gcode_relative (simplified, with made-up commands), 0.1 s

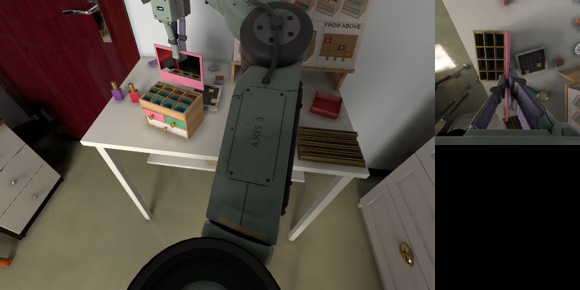R 836 9 244, -1 0 -100, 83 -56 0, 5. Base. Camera 232 -11 542, 63 -10 -77, -16 -99 0

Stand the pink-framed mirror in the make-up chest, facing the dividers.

G91 G1 X1.7 Y4.2 Z-3.4 A-0.2 B-0.3 C-0.4 S0.0
